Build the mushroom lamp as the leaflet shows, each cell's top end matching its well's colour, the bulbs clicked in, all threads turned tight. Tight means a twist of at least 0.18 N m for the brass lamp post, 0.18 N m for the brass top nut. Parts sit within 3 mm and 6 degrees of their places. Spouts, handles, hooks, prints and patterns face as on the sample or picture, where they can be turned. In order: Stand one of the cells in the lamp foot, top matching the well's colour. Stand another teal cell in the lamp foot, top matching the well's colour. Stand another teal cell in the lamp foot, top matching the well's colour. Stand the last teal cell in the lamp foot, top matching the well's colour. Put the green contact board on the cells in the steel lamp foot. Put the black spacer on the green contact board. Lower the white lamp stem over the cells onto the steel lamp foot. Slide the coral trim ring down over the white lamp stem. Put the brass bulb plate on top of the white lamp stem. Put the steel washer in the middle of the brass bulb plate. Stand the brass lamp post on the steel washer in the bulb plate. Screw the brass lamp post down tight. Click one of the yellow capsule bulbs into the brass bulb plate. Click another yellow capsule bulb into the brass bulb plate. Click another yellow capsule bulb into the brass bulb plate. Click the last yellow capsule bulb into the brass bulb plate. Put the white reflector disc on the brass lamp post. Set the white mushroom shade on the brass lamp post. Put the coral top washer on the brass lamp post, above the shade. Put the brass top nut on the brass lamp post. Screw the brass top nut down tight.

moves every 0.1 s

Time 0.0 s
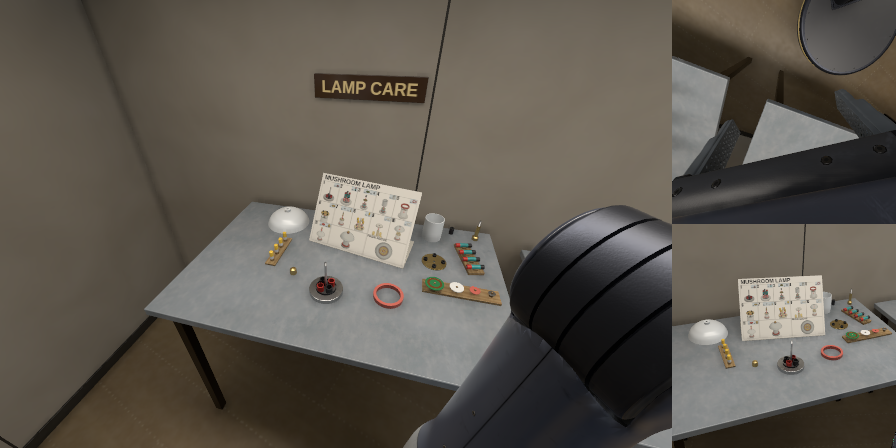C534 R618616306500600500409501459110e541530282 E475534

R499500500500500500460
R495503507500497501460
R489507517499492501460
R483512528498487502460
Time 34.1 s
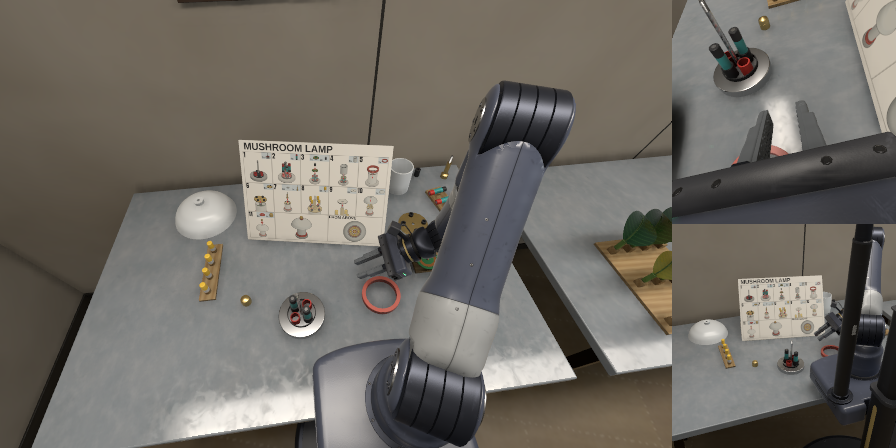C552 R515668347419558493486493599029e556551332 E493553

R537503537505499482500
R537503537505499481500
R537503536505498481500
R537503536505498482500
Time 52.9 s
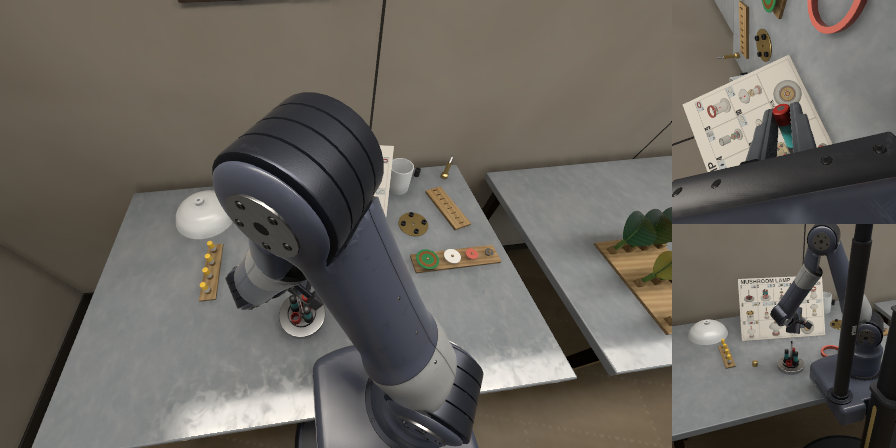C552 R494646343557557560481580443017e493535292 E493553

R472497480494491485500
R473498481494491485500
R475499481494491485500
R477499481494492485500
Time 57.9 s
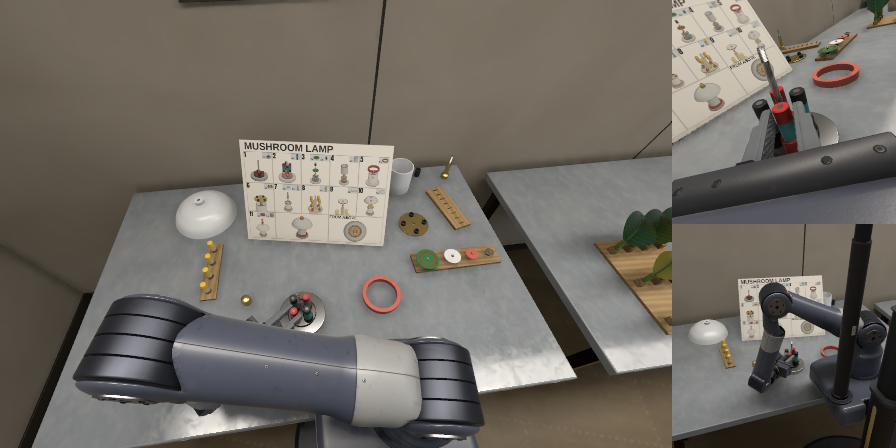C552 R475669318569511572572500431023e449579275 E493553

hold
R498497497
R493493492
R490490488
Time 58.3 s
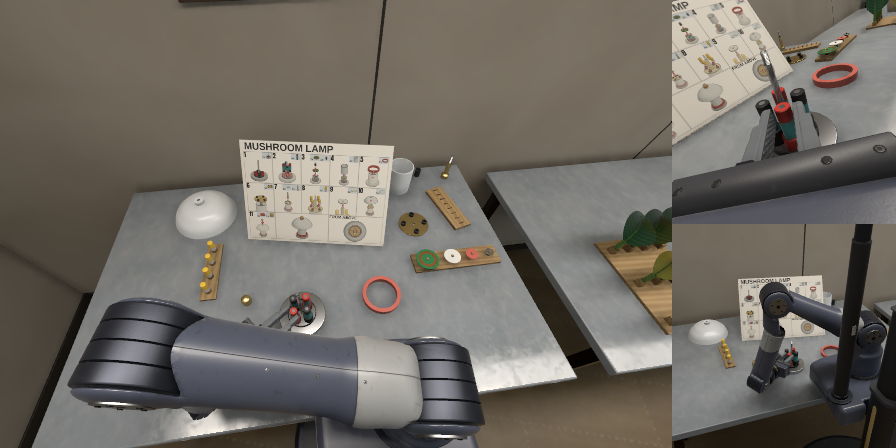C552 R473667316568511572572500431023e450578273 E493553

R489490487
R492492491
R497496496
hold
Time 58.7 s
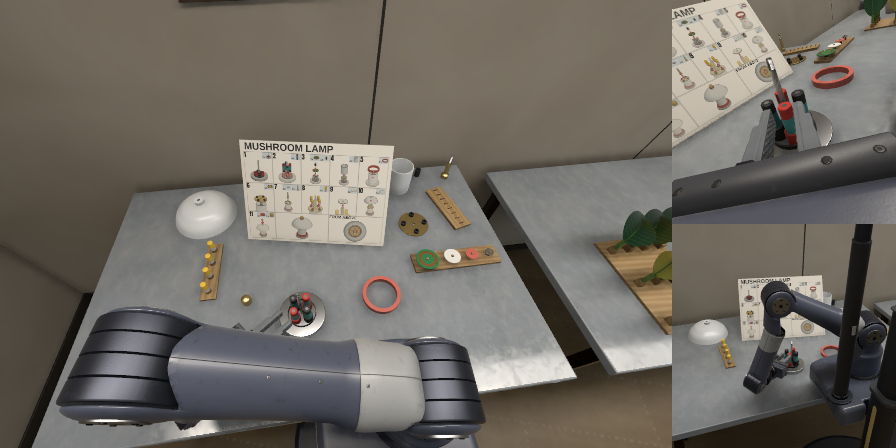C552 R470664313568511572573500431023e450575270 E493553

hold
R507492511499501504540
R514483523498501509540
R520477533497501512540
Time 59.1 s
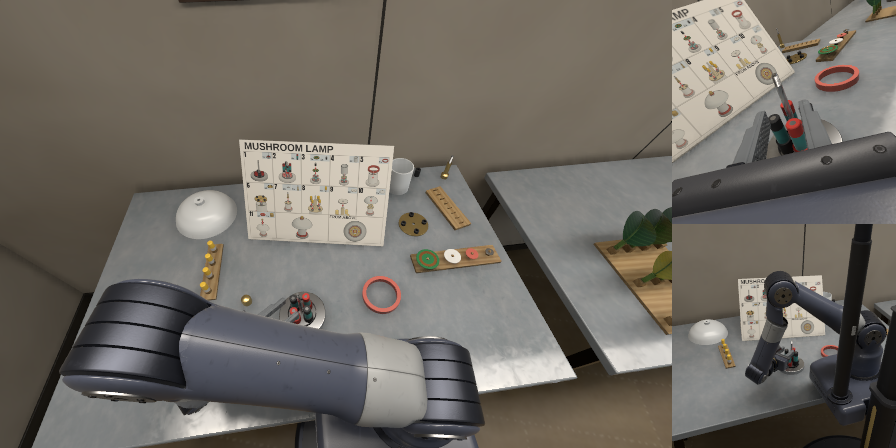C552 R474660319568519571572505430039e454569274 E493553

R522474537497502514540
R524473538497502515536
R525472538497502515500
R526473538497503515500
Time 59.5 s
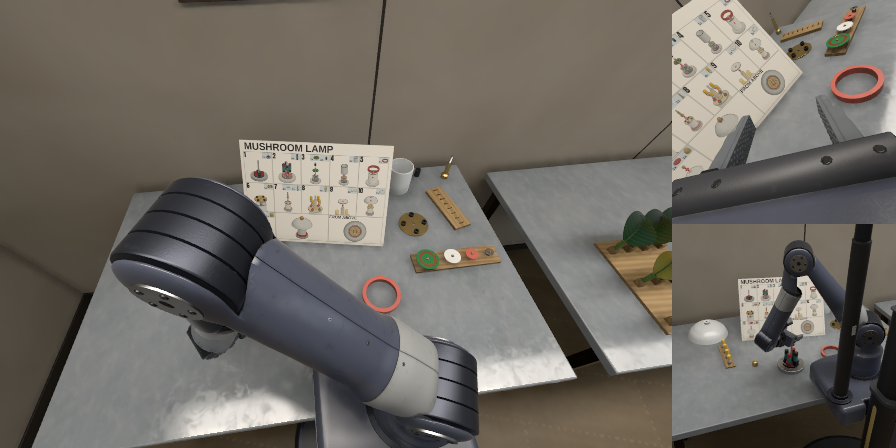C552 R484648336564537567567517427075e471549287 E493553

R526475538496504516500
R528476537496505516500
R530478536496505517500
R532481534496506517500
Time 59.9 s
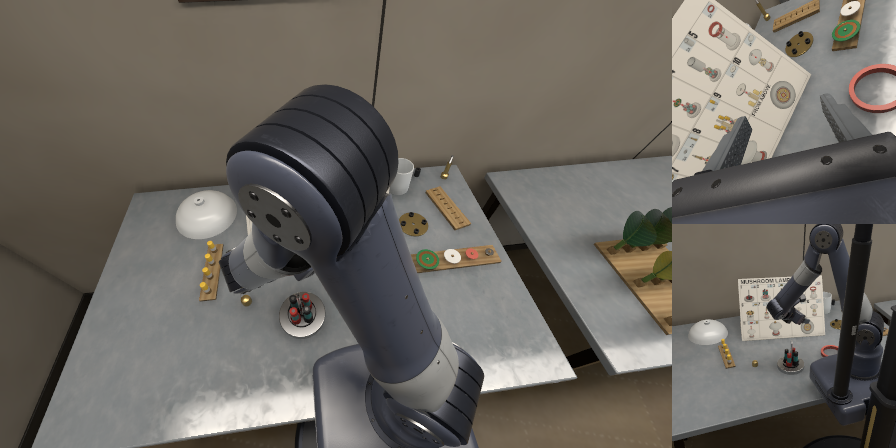C552 R496638352557556560555527421080e495534293 E493553

R533485531495506517500
R533490527495507517500
R534494523495508517500
R535499519494508516500
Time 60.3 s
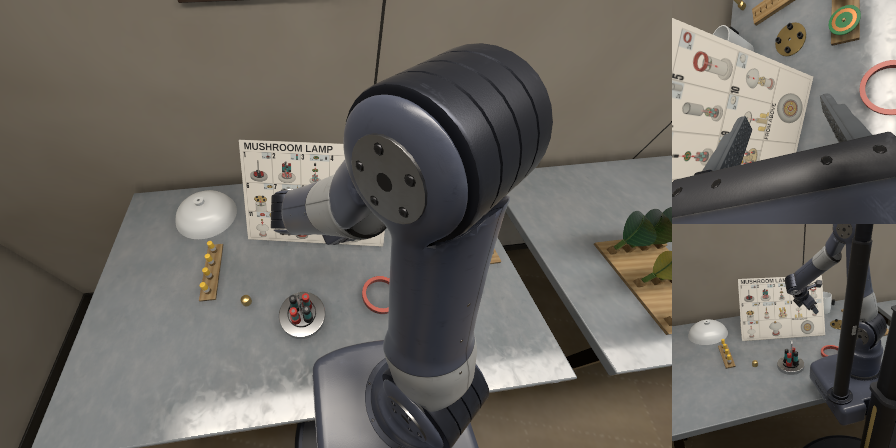C552 R511635363547574549538533414080e515527292 E493553

R536504516494508516500
R536509512494509515500
R537514508493509515500
R539519504492509515500
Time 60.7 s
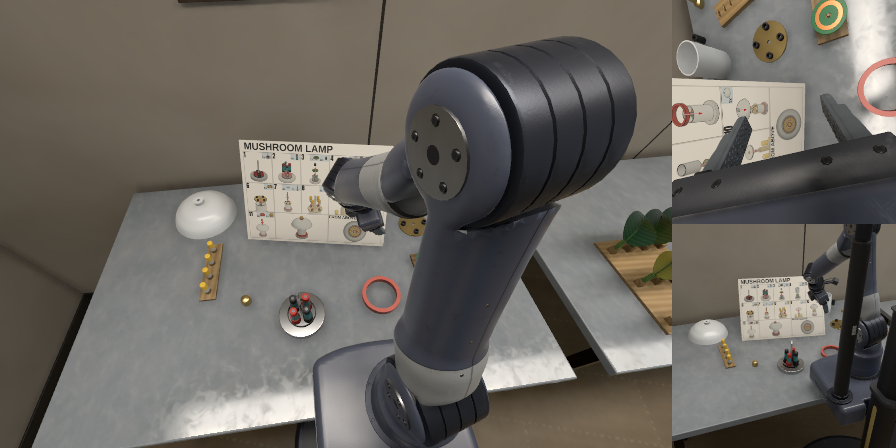C552 R527640368533588535519530407080e524526292 E493553

R540522501492510514500
R540526498492510513500
R541530495492510513500
R541533492491511513500
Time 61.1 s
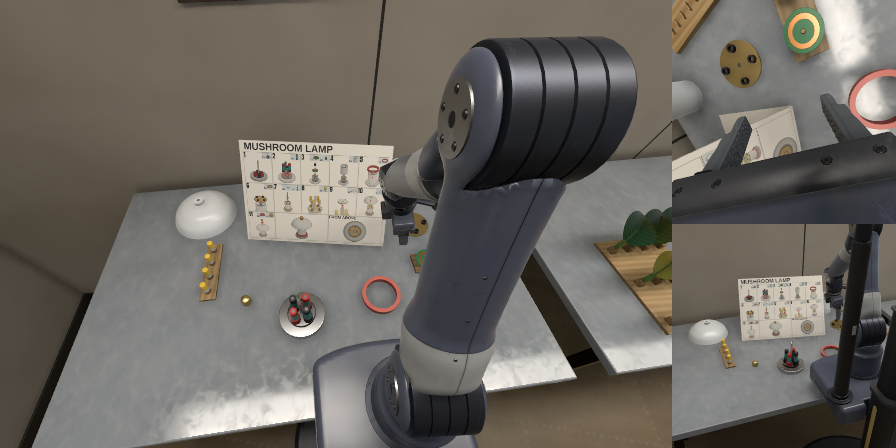C552 R544652367519596520498521402080e532528301 E493553

R540534491491511512500
R540535489491510511500
R538534488491509510500
R533530490492508509500
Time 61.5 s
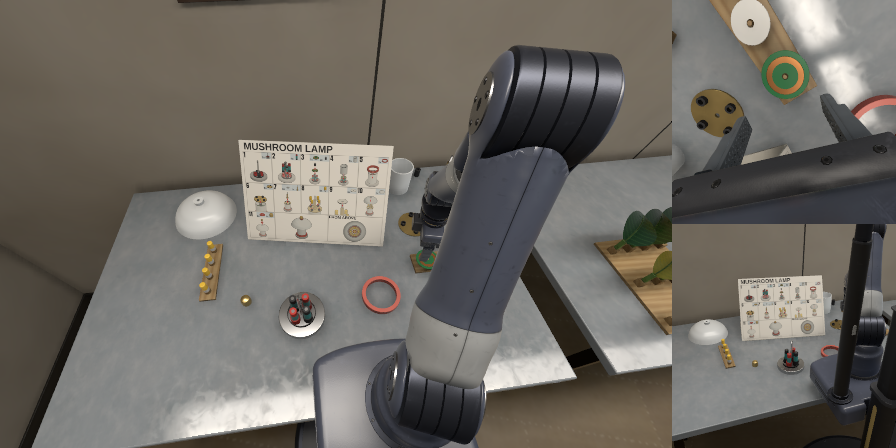C552 R561667362504600505481506402080e544535315 E493553

R525523492494507506500
R514513495496504503500
R504504498
hold
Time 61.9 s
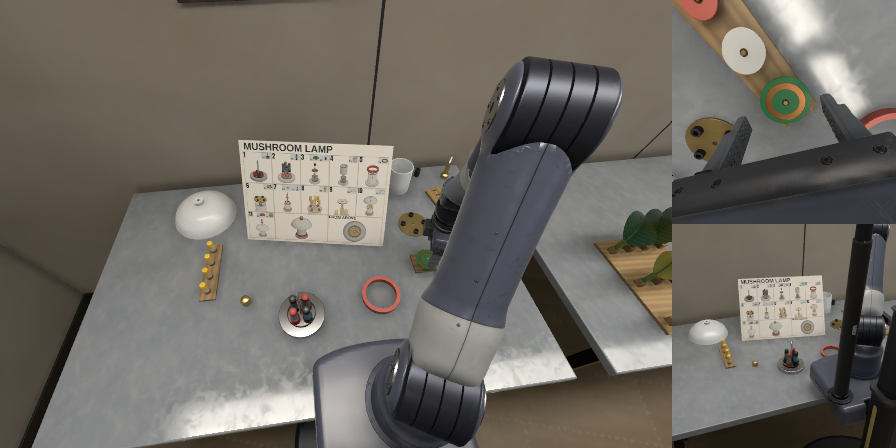C552 R566672361500600500476500403080e551540320 E493553

R500499499
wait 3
R499499499
hold
R500500499
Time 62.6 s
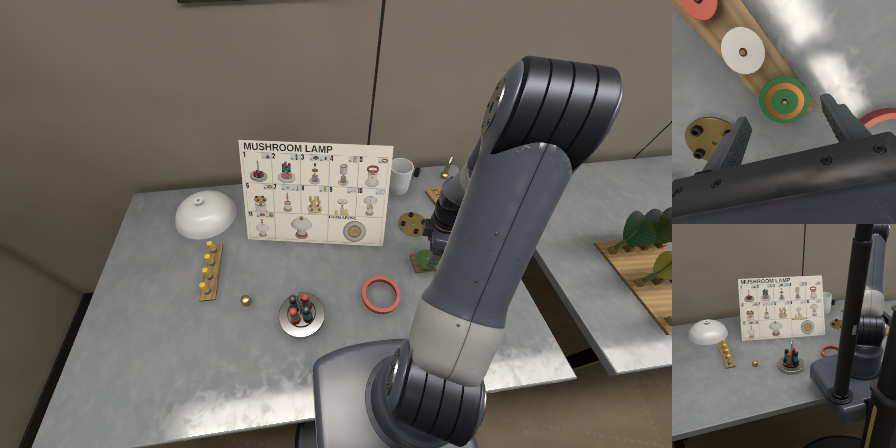C552 R566671360500600500477500403080e551539320 E493553

hold
hold
R499508499
R499516499
R499519500
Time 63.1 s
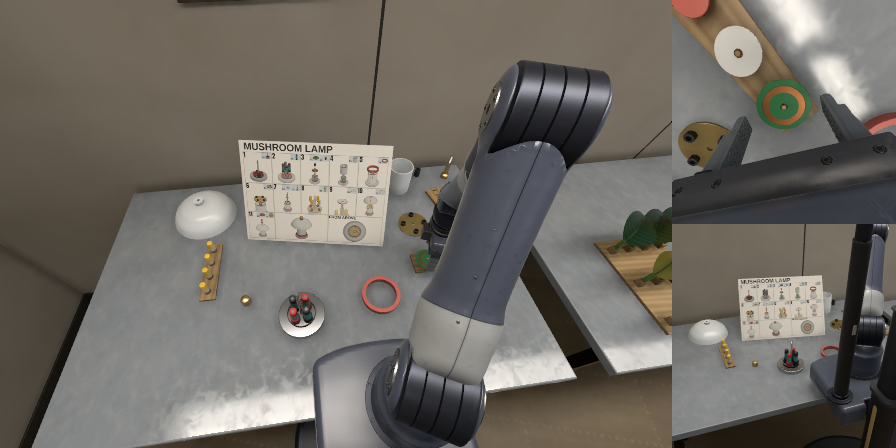C552 R566676360500600500477500403080e552542323 E493553

R500518500
R500514500
R500509499
R500505499
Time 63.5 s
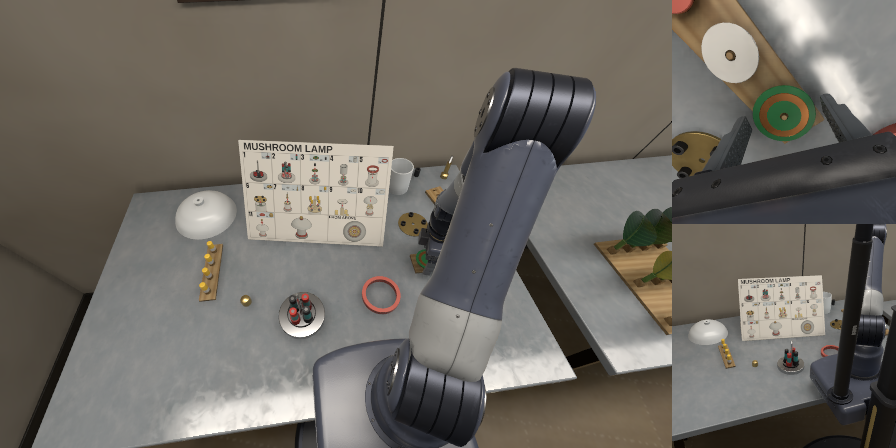C552 R565682360500600500477500403080e553545327 E493553

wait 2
R500499500
R500499500500500500460
R500499500500500500460
R500499500500500500460
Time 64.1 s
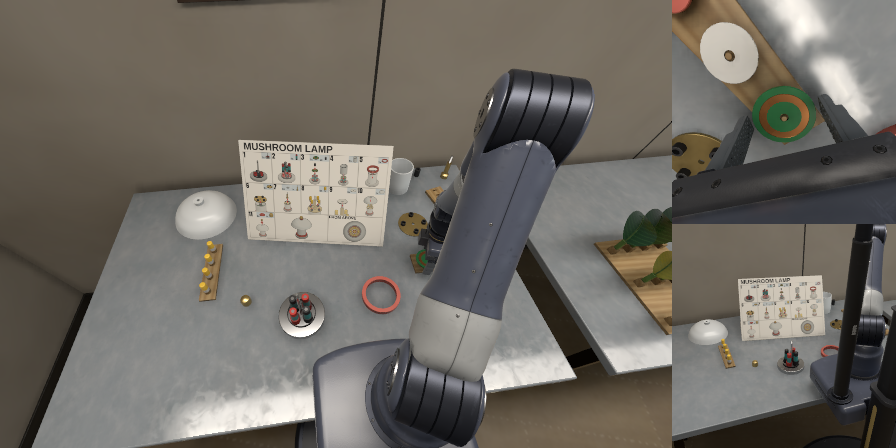C552 R566682360500600500477500403071e553546327 E493553

R500499499500500500460
R500500499500500500490
R500500499500500500490
R500500500500500500490
hold
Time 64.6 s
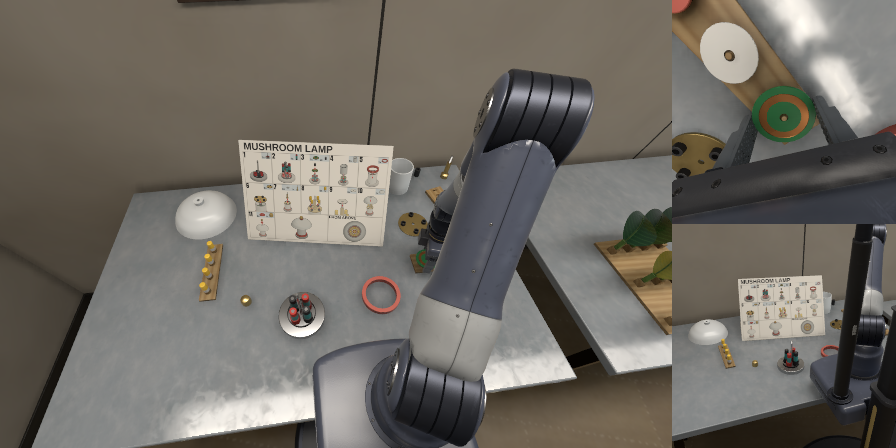C552 R565682360500600500477500403065e553546328 E493553

R500498499
R499491499
R496483497
R484478492
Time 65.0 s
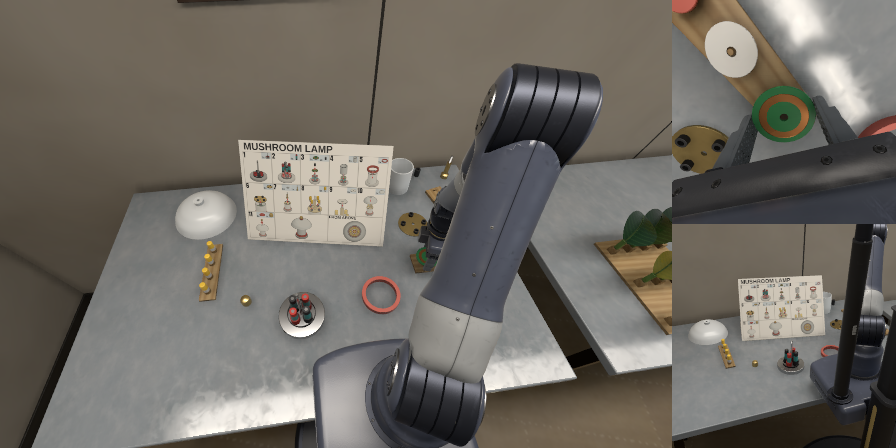C552 R564677360500600500476500403065e552543325 E493553

R472475487
R462477483
R457480480
R457483479
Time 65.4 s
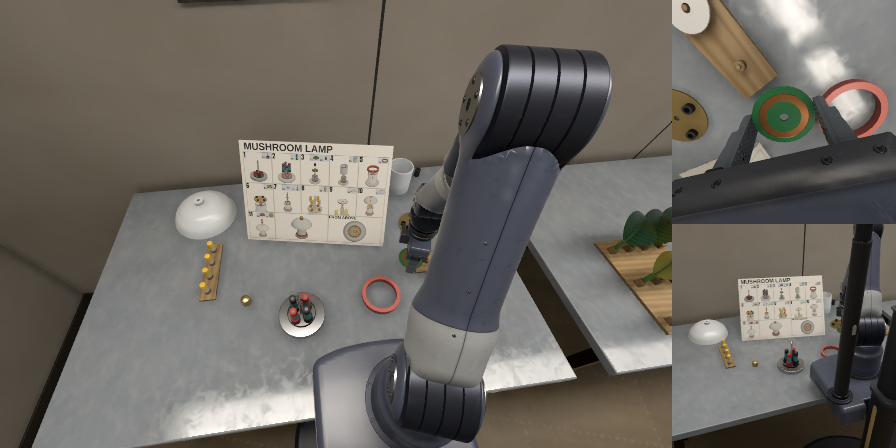C552 R547668352501600500477500403065e542535315 E493553

R457484479
R456484479
R456484480
R456485480
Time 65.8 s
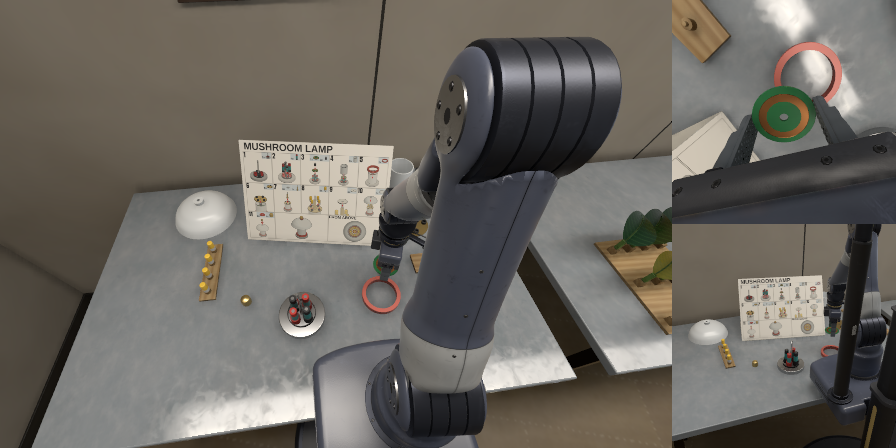C552 R528661344501600500477500403065e532529304 E493553

R455485479
R455486479
R456486480
R455486480
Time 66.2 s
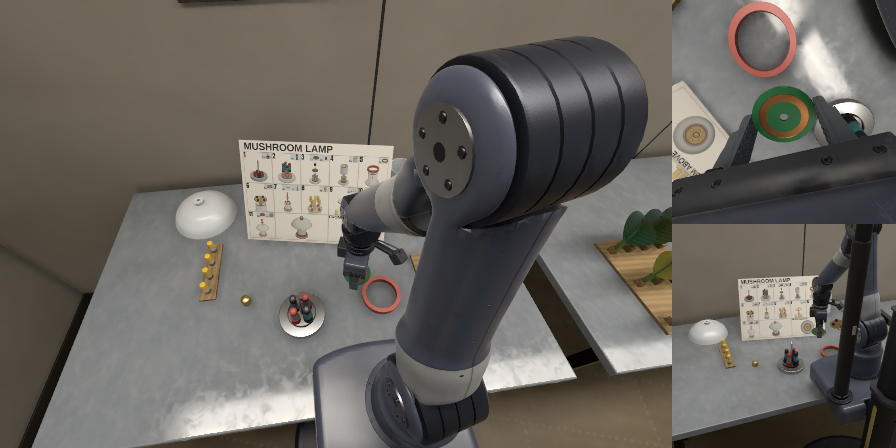C552 R509655335501600500477500403065e526526292 E493553

R455487480
R455487480
R455488480
R455490480
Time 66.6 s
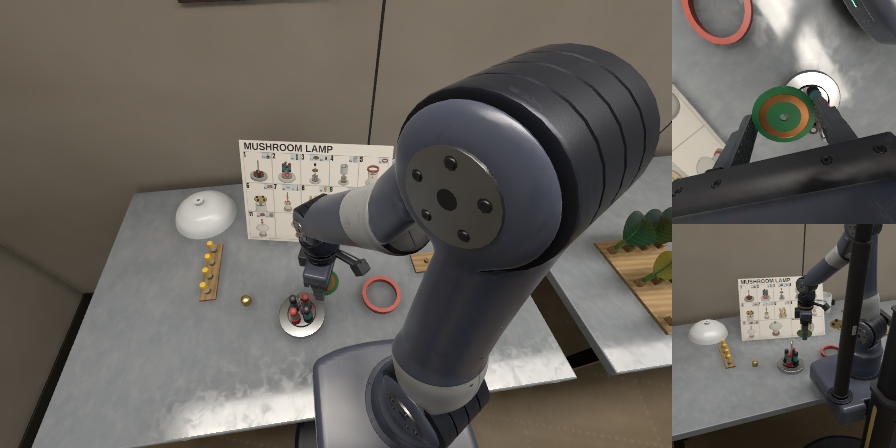C552 R489649326500600500477500403065e522524285 E493553

R457494481
R468502486
R480510492
R491508497
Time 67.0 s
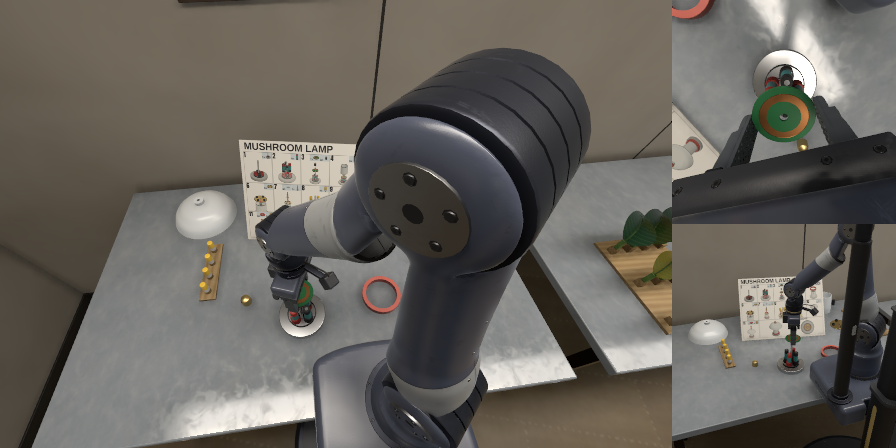C552 R477651321500600500477500403065e516525286 E493553

R498503499500500500500
hold
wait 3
R501500501
hold
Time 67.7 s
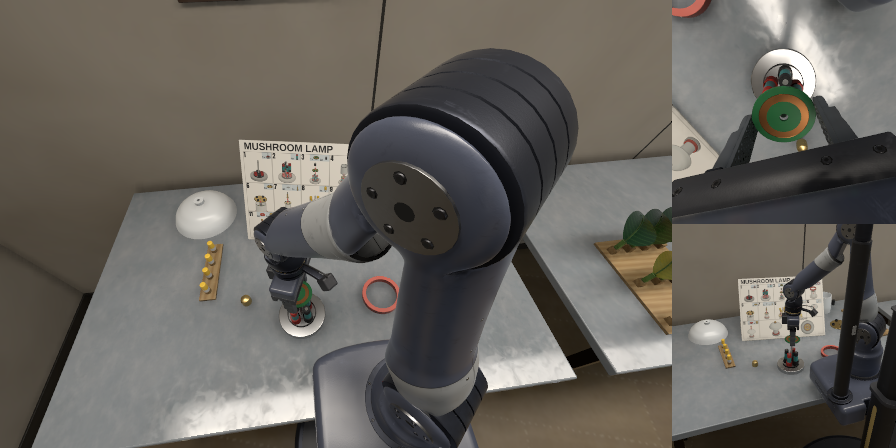C552 R477651321500600500477500403065e515526286 E493553

hold
hold
R500504501
R500507501
R500509501
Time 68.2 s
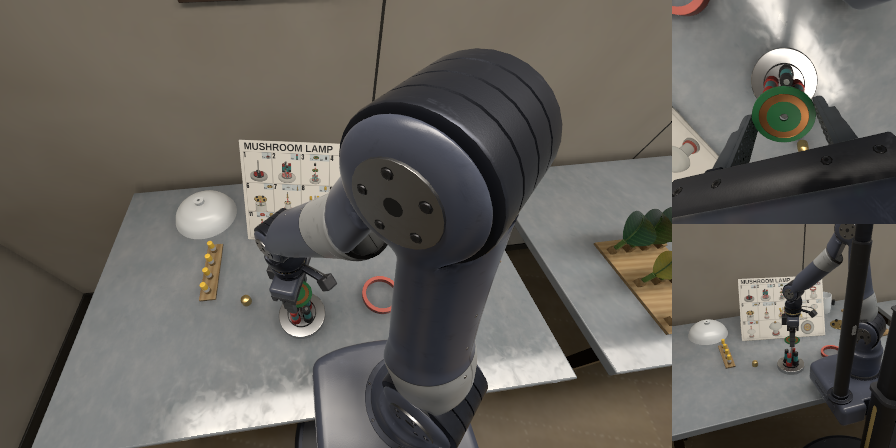C552 R477653322500600500477500403065e514526288 E493553

R500509500
R501509500
R501508500
R501505500
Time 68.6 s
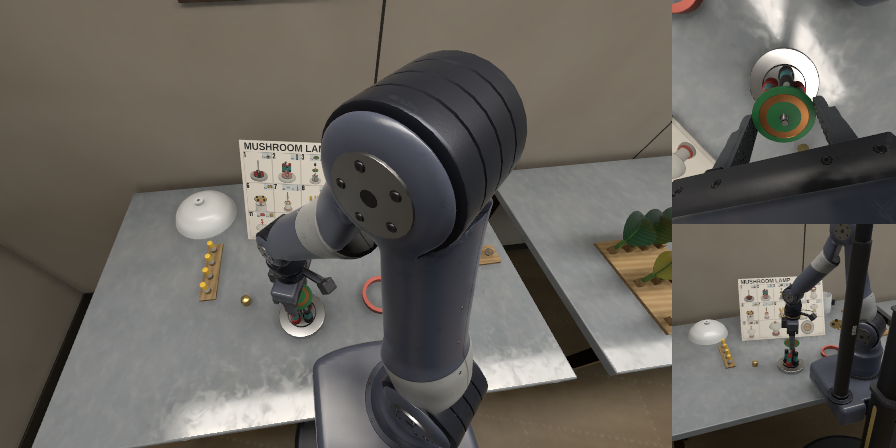C552 R477657322500600500477500403065e511527290 E493553

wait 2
R501502500
R501500500
R501500498
R501501498
R501501501
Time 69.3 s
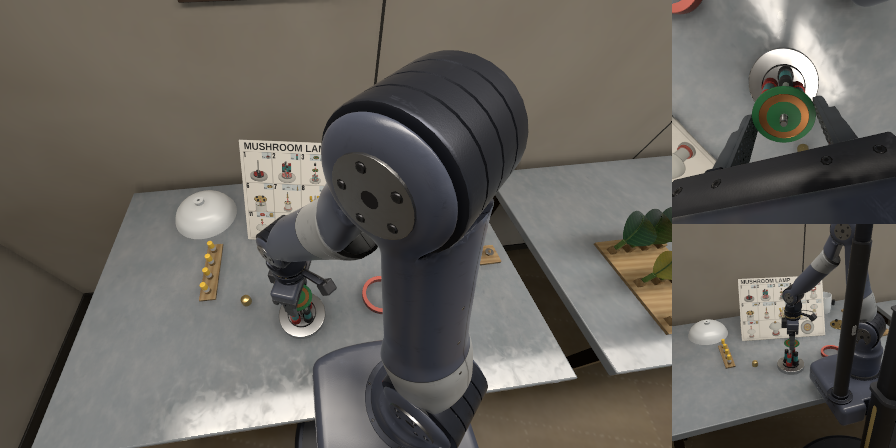C552 R477657321500600500477500403065e511527290 E493553

R501500503500500500500
R502499502
R503499501
R501499500
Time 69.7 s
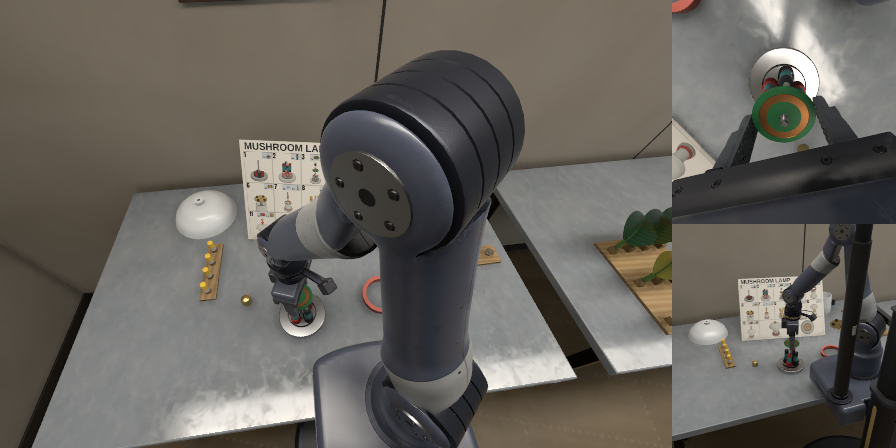C552 R477657322500600500477500403065e511527290 E493553

R499499500
hold
R501500500
R502501500
